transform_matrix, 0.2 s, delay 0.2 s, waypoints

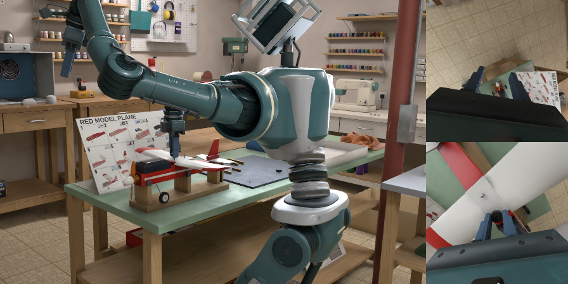R 440 9 170, -1 0 -100, -83 56 1, 24. L 485 413 466, 34 7 -94, 69 -70 20, 55. Base. Camera -538 1203 517, 55 -81 -19, -82 -57 2
right matrix: -0.561 -0.828 -0.012 0.440 -0.828 0.561 0.002 0.009 0.005 0.011 -1.000 0.170; gripper: 0.024
left matrix: 0.641 0.687 0.342 0.485 0.713 -0.698 0.066 0.413 0.285 0.201 -0.937 0.466; gripper: 0.055
base: 0.000 0.000 0.000

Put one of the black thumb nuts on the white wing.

right matrix: -0.563 -0.827 -0.018 0.440 -0.827 0.563 -0.003 0.009 0.013 0.013 -1.000 0.164; gripper: 0.000
left matrix: 0.641 0.687 0.342 0.485 0.713 -0.698 0.066 0.413 0.284 0.201 -0.937 0.465
